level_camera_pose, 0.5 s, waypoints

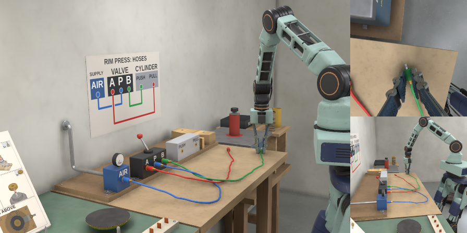R 372 490 1758, 0 100 1, 99 0 -16, 14. Base. Camera 511, 0 19 98, 100 2 0
R593623690500600501599500484014 B500500500

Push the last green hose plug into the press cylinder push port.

R581608686500600501600500505000
